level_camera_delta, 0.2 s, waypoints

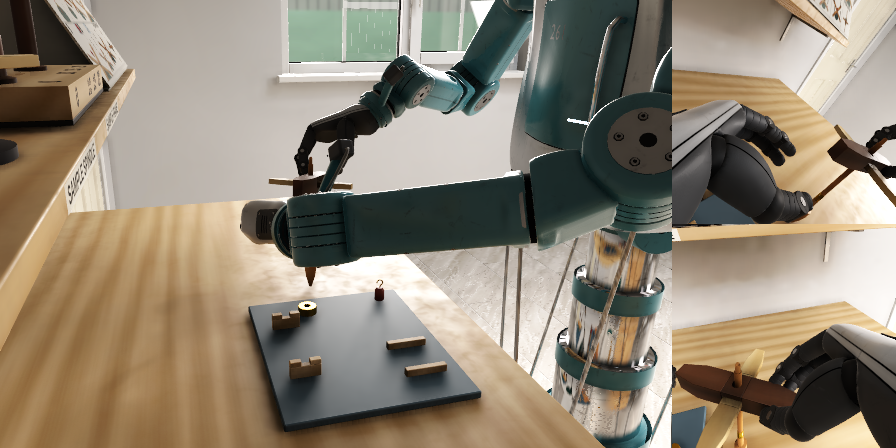R -25 227 897, -22 74 -64, -94 2 34, 19, tips 15 29 124, 23 63 126, 6 63 125. L -54 249 735, 29 35 89, 96 -9 -27, 40, tips 15 -20 124, 24 -74 125, 7 -74 125. Base. Camera 388, 0 33 95, 100 -1 0

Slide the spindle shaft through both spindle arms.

R500506495503500500485t504527490i498484494m499491496 L502512492483506509501t500500500i500500500m500500500
